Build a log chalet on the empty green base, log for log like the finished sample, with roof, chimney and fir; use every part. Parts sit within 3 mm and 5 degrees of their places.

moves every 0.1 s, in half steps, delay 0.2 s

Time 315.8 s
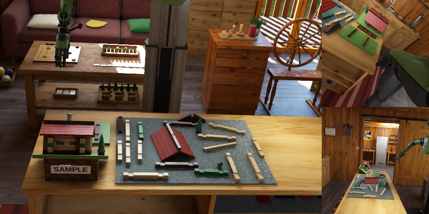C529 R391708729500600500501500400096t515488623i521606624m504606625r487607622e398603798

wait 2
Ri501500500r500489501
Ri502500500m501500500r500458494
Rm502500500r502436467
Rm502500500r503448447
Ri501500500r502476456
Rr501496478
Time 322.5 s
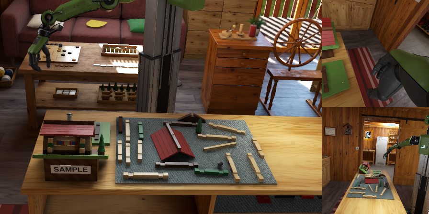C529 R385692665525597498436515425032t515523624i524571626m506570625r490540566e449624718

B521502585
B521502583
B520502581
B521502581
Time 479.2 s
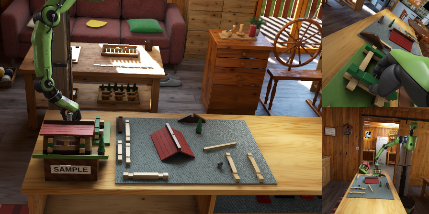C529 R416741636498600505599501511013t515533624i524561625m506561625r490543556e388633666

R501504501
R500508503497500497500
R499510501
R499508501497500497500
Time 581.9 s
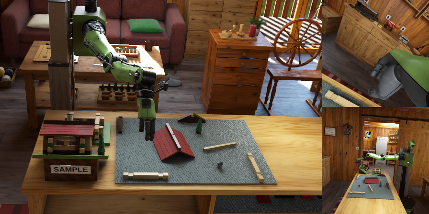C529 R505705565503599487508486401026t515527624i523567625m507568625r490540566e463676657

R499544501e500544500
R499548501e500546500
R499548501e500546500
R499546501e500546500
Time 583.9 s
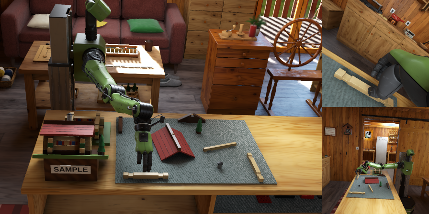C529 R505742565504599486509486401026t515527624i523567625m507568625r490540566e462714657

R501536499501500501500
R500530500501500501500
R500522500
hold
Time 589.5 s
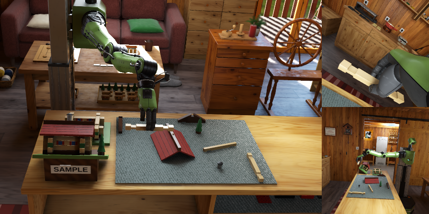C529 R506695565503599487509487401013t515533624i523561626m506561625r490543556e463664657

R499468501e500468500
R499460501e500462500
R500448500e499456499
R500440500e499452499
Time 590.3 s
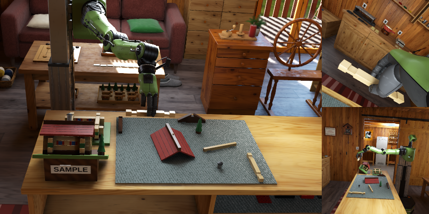C529 R505679565503599486509486401013t515533624i523561626m506561625r490543556e463651657

R500452500e500454500
R500454500e500454500
R500452500e500454500
R500452500e500454500
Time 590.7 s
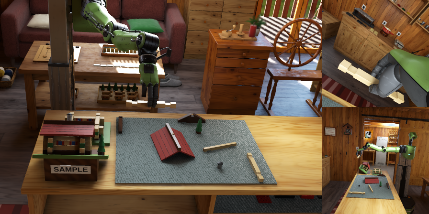C529 R505670565503599487509486401013t515533624i523561626m506561625r490543556e463641657

R501452499e500454500
R500452500e500454500
R500450500e500454500
R500452500e500454500
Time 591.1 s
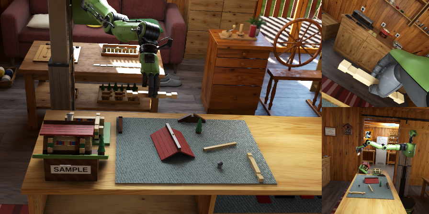C529 R505659565503599486509486401013t515533624i523561626m506561625r490543556e463631657

R500454500e500454500
R500456500e500454500
R501464501e501456501
R501474501e501466501
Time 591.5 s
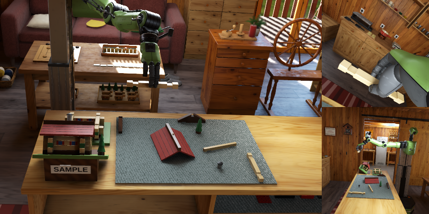C529 R505649565503599487509486401013t515533624i523561626m506561625r490543556e463621657

R500486500e500482500
R500494500
hold
hold
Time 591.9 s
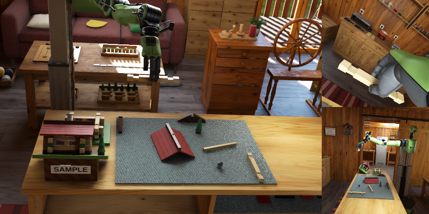C529 R505645565503599487509487401013t515533624i523561626m506561625r490543556e463614657

hold
B496500500
B485500500
B469500500
B455500500
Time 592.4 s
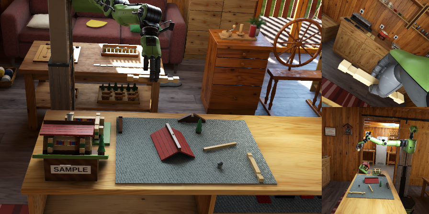C529 R505645565503599487509487401013t515533624i523561626m506561625r490543556e462614657

B446500499
B443500499
B446500500
B457500500
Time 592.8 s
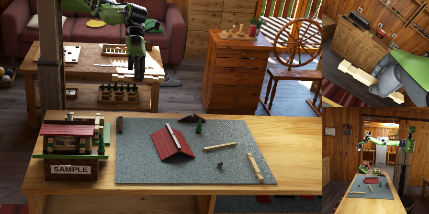C529 R489645563503599487509487401013t515533624i523561626m506561625r490543556e446614656

B471500500
B487500500
hold
hold
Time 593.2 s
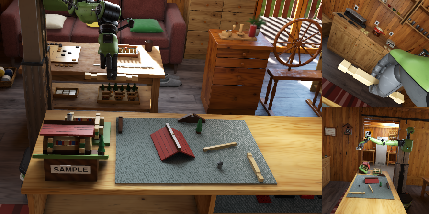C529 R469644561503599487509487401013t515533624i523561626m506561625r490543556e427614654

Rt502513496i499492497m500495498
hold
hold
hold
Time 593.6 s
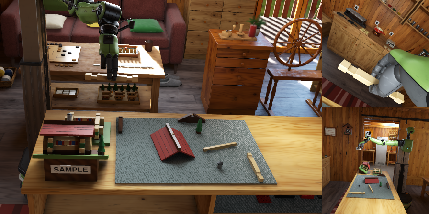C529 R470645562503599487509487401013t515533624i523561626m506561625r490543556e427614654

hold
hold
R507496502493504501500
R511494503484510503500
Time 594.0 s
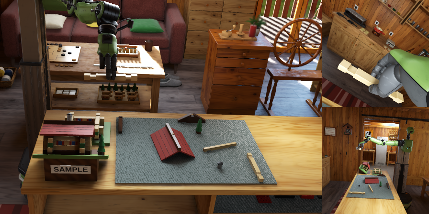C529 R469645562503599487509487401013t515532624i523560625m507561625r490543556e427614654

R524498511479512503500
R533506521476510503500
R546522536473508503500
R547540552472504501500
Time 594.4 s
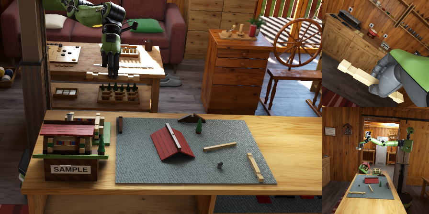C529 R472644562500597478503478403013t515532624i524560625m507561625r490543556e426619654

R546562566474500502500
R537578577480496499500
R528592585485492498500
R514598587489490497500
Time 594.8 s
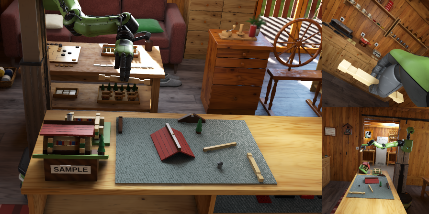C529 R480650570498592461500461408013t515532624i524560625m507561625r490543556e421633654

R500604586494490497500
R487604587499490499500
R476604587504490499500
R463602585507492499500
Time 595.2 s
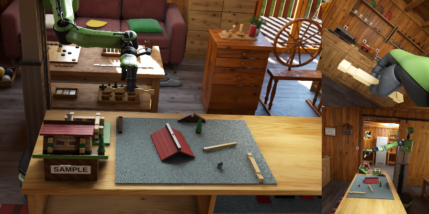C529 R485672589502587450505450413013t515532624i523560625m507561625r490543556e409642654

R453598583507494499500
R445592582510494499500
R437588582513496499500
R428584579514496501500
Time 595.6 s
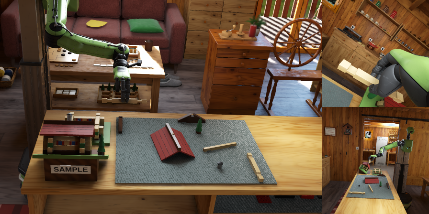C529 R478691605506588452510452413013t515532624i523560625m507561625r490543556e398646654

R421576577514498501500
R414572578517500501500
R408566578517502501500
R403560575518504502500
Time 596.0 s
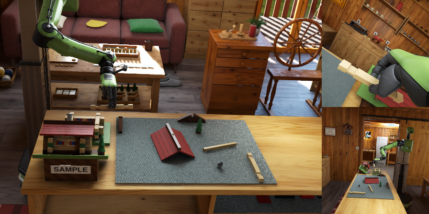C529 R464708622508591460513459410013t515532624i523560625m507561625r490543556e387646653

R403552572518506502500
R408548565520508501500
R428546549518506502500
R453546532515506502500
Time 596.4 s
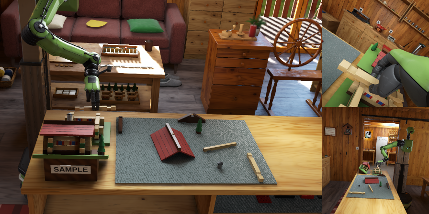C529 R442722640507596473511472405013t515532624i523560625m507561625r490543556e377645654

R478542515513504502500
R493536504508502500500
R500522500506500500500
R501508501
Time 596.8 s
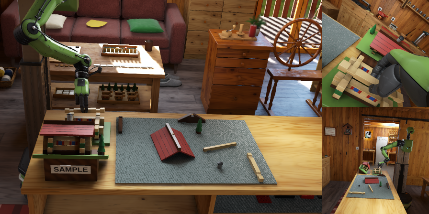C529 R430731648505598484507483402013t515532624i523560625m507561625r490543556e369647657

hold
hold
hold
R500500500498502504500
R500500500497504506500
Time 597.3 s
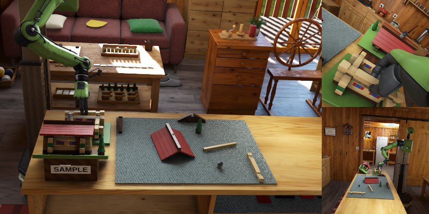C529 R430734648505599486507486401013t515532624i523560625m507561625r490543556e368649658

R500504500498504504500
R500508500
R500510500503500500500
R500510500
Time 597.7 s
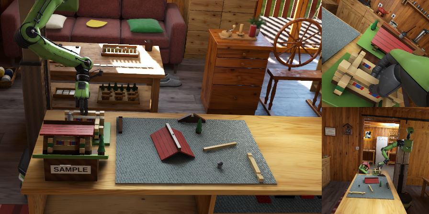C529 R430735648502599485505485401013t515532624i523560625m507561625r490543556e368652660

R499510499
R499510499501498501500
hold
hold
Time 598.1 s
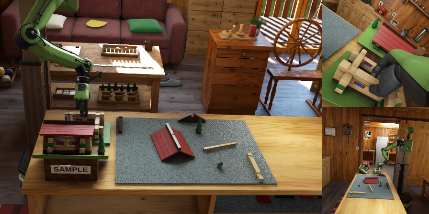C529 R430737648502599486505486401013t515532624i524560625m507561625r490543556e367654661

hold
hold
Rt501507498i500496499m499497499
Rt501500500i500499500m500499500
